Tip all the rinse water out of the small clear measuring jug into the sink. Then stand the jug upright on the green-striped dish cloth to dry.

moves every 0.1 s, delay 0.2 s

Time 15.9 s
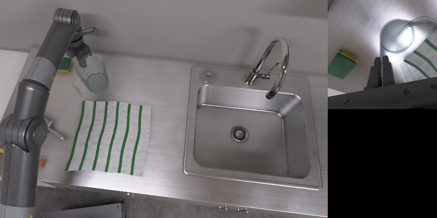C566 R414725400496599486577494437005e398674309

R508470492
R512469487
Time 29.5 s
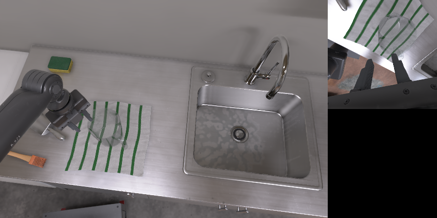C566 R435691322514599495569494572039e391622231

hold
hold
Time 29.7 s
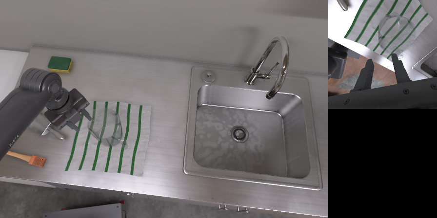C566 R435691322514599495569494572039e391622231

hold
hold
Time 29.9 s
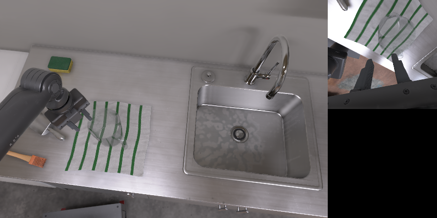C566 R435691322514599495569494572039e391622231

hold
hold
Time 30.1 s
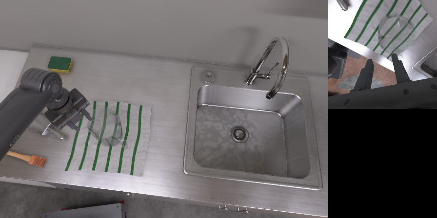C566 R435691322514599495569494572039e391622231

hold
hold
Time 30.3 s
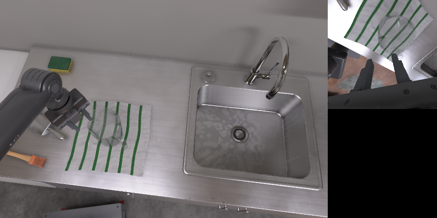C566 R435691322514599495569494572039e391622231

hold
hold
